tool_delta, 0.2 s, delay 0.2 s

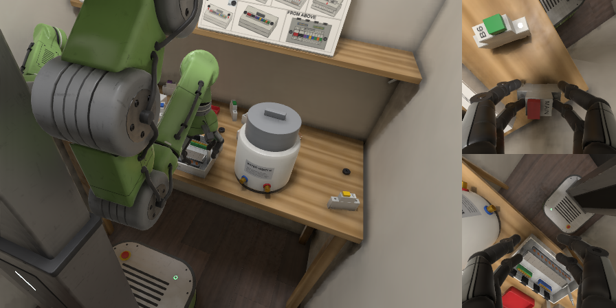R -47 523 556, 0 100 0, -91 0 -41, 58, tips 19 -37 147, 18 37 146, -18 37 147, -18 -37 146. L -530 601 845, 0 100 0, -84 0 -54, 57, tips 18 37 146, 18 -36 147, -18 -29 148, -18 30 147. Base. Camera 1442, 6 68 73, 100 -8 0

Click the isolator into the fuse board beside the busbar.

R500500500t500500500i500500500m500500500r500500500 L500499493500500500501t500500500i500500500m500517497r500485499
